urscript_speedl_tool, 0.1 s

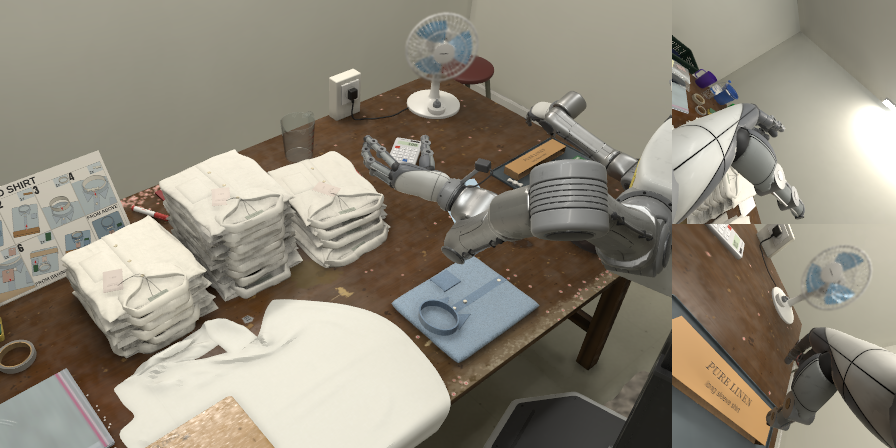R 710 1249 1945, 29 89 35, -65 -9 76, 52, tips 11 4 134, 16 98 135, 6 47 80, -11 43 71. L 126 746 1119, -24 -15 96, 97 3 25, 104, tips 9 10 133, 25 -112 135, 7 -113 135, -11 -113 131. Base. Camera 1373, 0 65 76, 100 0 0

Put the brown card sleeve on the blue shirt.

speedl(in_tool([0.045, -0.015, 0.054, 0.18, 0.34, 0.09]), a=5) # right
rq_move(127) # right
set_thumb([0.000, 0.000, 0.000]) # right
set_index([0.000, 0.000, 0.000]) # right
set_middle([0.000, 0.000, 0.000]) # right
set_ring([0.000, 0.000, 0.000]) # right
speedl(in_tool([0.000, 0.000, 0.000, 0.00, 0.00, 0.00]), a=5) # left
rq_move(0) # left
set_thumb([0.000, 0.000, 0.000]) # left
set_index([0.000, 0.000, 0.000]) # left
set_middle([0.000, 0.000, 0.000]) # left
set_ring([0.000, 0.000, 0.000]) # left
set_base([0.000, 0.000, 0.00])
